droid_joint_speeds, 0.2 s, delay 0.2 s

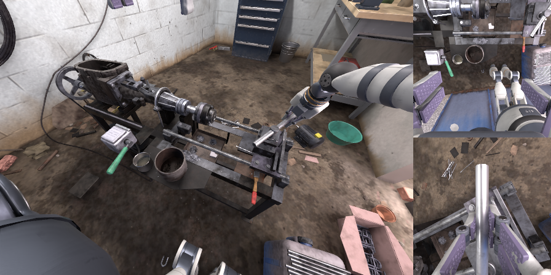R joints 124 9 52 52 116 50 67, 638 -95 210, 33 11 -94, -45 -86 -25, 17. L joints 170 42 70 85 -51 -112 44, 377 243 551, 0 0 -100, 0 -100 0, 120. Torso joints 369. Camera 139 33 598, 56 26 -78, 43 -90 0

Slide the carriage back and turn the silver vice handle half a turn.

[0.01, 0.00, 0.00, 0.01, -0.01, 0.00, -0.01, 0.54, 0.00, 0.01, 0.00, 0.00, -0.01, 0.00, -0.01, 0.00, 0.000]
